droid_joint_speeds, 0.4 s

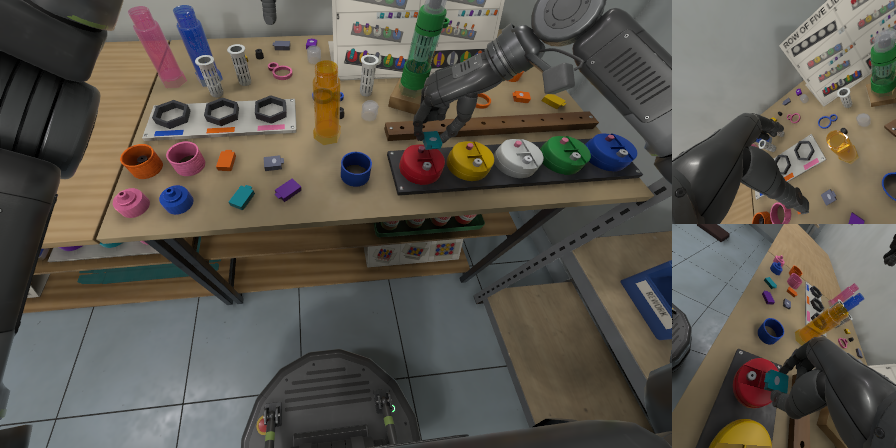R joints 86 54 -62 90 106 -79 -42, 533 -234 883, 0 -1 -100, 24 97 -1, 13, tips 16 27 124, 16 67 125, 7 44 63, -10 42 56, -22 42 51. L joints 104 6 -47 75 44 -111 46, 604 26 1077, 0 0 -100, -100 0 0, 96, tips 15 12 123, 21 -106 124, 4 -106 125, -13 -107 122, -28 -104 102. Torso joints 171. Base. Camera 159 -10 1234, 50 -7 -86, -10 -99 2

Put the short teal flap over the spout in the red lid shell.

[-0.10, 0.16, 0.04, 0.32, 0.03, 0.09, 0.12, 1.00, 0.000, 0.000, 0.000, 0.000, 0.000, 0.000, 0.000, 0.000, 0.000, 0.000, 0.000, 0.000, 0.000, 0.000, 0.000, 0.00, 0.00, 0.00, 0.00, 0.00, 0.00, 0.00, 0.00, 0.000, 0.000, 0.000, 0.000, 0.000, 0.000, 0.000, 0.000, 0.000, 0.000, 0.000, 0.000, 0.000, 0.000, 0.000, 0.000, 0.000, 0.000, 0.000]
